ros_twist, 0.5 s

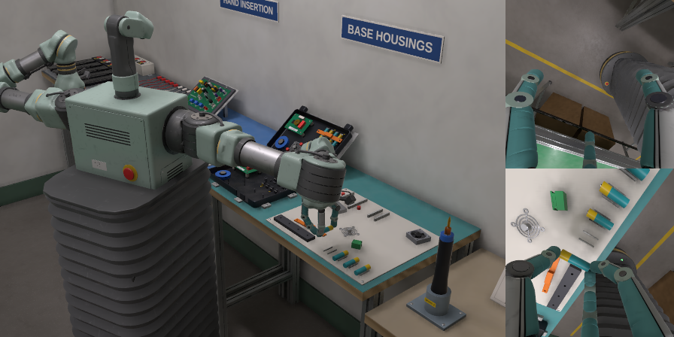R 215 -468 848, 4 -2 -100, -90 43 -5, 34, tips 0 -57 148, 8 5 147, -7 5 147. L 219 420 1041, 0 0 -100, 56 -83 0, 142, tips 0 82 147, 71 -41 147, -71 -41 147. Base. Camera -1076 -987 1711, 78 44 -44, 48 -88 -2

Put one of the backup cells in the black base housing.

right_twist: {linear: {x: 0.153, y: 0.163, z: 0.004}, angular: {x: 0.00, y: 0.00, z: 0.00}}
right_gripper: {position: 0.019}
right_thumb: {thumb_x: 0.000, thumb_y: 0.000, thumb_z: 0.000}
right_index: {index_x: 0.000, index_y: 0.000, index_z: 0.000}
right_middle: {middle_x: 0.000, middle_y: 0.000, middle_z: 0.000}
left_twist: {linear: {x: 0.001, y: 0.000, z: 0.000}, angular: {x: 0.00, y: 0.00, z: 0.00}}
left_gripper: {position: 0.142}
left_thumb: {thumb_x: 0.000, thumb_y: 0.000, thumb_z: 0.000}
left_index: {index_x: 0.000, index_y: 0.000, index_z: 0.000}
left_middle: {middle_x: 0.000, middle_y: 0.000, middle_z: 0.000}
cmd_vel: {linear: {x: 0.000, y: 0.000}, angular: {z: 0.000}}
